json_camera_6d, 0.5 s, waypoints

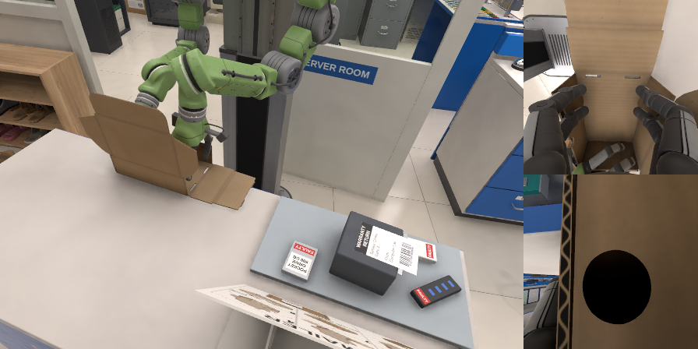R -368 -47 803, -31 92 -23, 93 25 -26, 3, tips 18 -14 145, 18 5 145, -18 6 146, -18 -12 145. L -184 -31 787, -19 68 71, -34 63 -70, 70, tips 19 43 147, 18 -43 146, -18 -42 146, -18 44 147. Base. Camera 573, 6 -73 -68
{"right": {"position": [-0.368, -0.047, 0.803], "rotation": [0.186, 0.297, 0.937, 0.932, 0.250, -0.264], "gripper": 0.003, "thumb": [0.018, -0.014, 0.145], "index": [0.018, 0.005, 0.145], "middle": [-0.018, 0.006, 0.146], "ring": [-0.018, -0.012, 0.145]}, "left": {"position": [-0.184, -0.031, 0.787], "rotation": [0.922, 0.370, -0.113, -0.338, 0.629, -0.700], "gripper": 0.070, "thumb": [0.019, 0.043, 0.147], "index": [0.018, -0.043, 0.146], "middle": [-0.018, -0.042, 0.146], "ring": [-0.018, 0.044, 0.147]}, "base": [0.000, 0.000, 0.000]}

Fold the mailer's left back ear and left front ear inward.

{"right": {"position": [-0.368, -0.042, 0.807], "rotation": [0.187, 0.297, 0.937, 0.931, 0.250, -0.265], "gripper": 0.000, "thumb": [0.018, 0.009, 0.132], "index": [0.017, -0.022, 0.128], "middle": [-0.019, -0.033, 0.116], "ring": [-0.019, 0.024, 0.121]}, "left": {"position": [-0.104, -0.030, 0.768], "rotation": [0.934, 0.306, -0.183, -0.341, 0.610, -0.715], "gripper": 0.058, "thumb": [0.019, 0.036, 0.147], "index": [0.018, -0.036, 0.146], "middle": [-0.018, -0.036, 0.146], "ring": [-0.018, 0.038, 0.146]}, "base": [0.000, 0.000, 0.000]}
